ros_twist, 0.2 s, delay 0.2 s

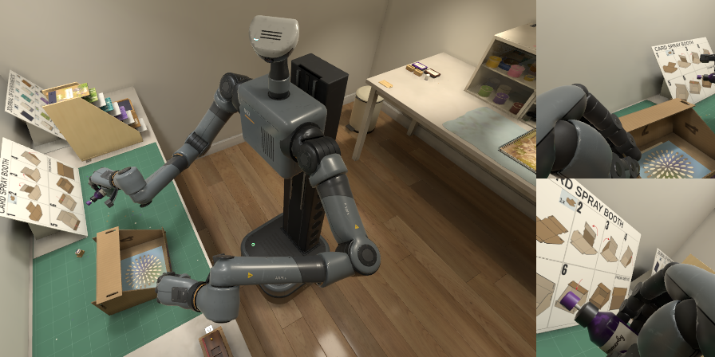R 649 -278 975, 23 -38 -89, 42 -79 45, 27, tips 17 24 124, 25 67 125, 6 67 124, -14 66 121. L 563 217 1029, -6 -62 -78, -87 42 -27, 0, tips 16 -41 123, 24 -52 125, 6 -50 124, -13 -51 121. Base. Camera 518 627 1786, -36 -55 -75, -82 58 -2

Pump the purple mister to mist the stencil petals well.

right_twist: {linear: {x: -0.017, y: 0.096, z: 0.020}, angular: {x: -0.31, y: -0.42, z: 0.47}}
right_gripper: {position: 0.012}
right_thumb: {thumb_x: 0.000, thumb_y: 0.000, thumb_z: 0.000}
right_index: {index_x: 0.000, index_y: 0.000, index_z: 0.000}
right_middle: {middle_x: 0.000, middle_y: 0.000, middle_z: 0.000}
right_ring: {ring_x: 0.000, ring_y: 0.000, ring_z: 0.000}
left_twist: {linear: {x: 0.037, y: -0.075, z: -0.020}, angular: {x: -0.29, y: 0.20, z: 0.02}}
left_gripper: {position: 0.000}
left_thumb: {thumb_x: 0.000, thumb_y: 0.000, thumb_z: 0.000}
left_index: {index_x: 0.000, index_y: 0.000, index_z: 0.000}
left_middle: {middle_x: 0.000, middle_y: 0.000, middle_z: 0.000}
left_ring: {ring_x: 0.000, ring_y: 0.000, ring_z: 0.000}
cmd_vel: {linear: {x: 0.000, y: 0.000}, angular: {z: 0.00}}
